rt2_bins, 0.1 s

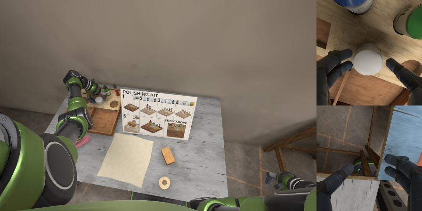R 190 -481 162, -13 -13 -98, -95 -26 16, 53, tips 0 -36 146, 12 34 146, -12 34 146. L 586 504 62, -1 1 -100, 34 -94 -2, 57, tips 0 38 145, 12 -37 147, -12 -37 146. Base. Camera 101 12 887, 52 8 -85, 16 -99 0

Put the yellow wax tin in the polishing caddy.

0 128 128 128 128 128 128 147 128 128 128 128 128 128 128 128 128 113 130 132 128 128 139 106 128 133 128 128 123 128 128 123 128 128 128 128
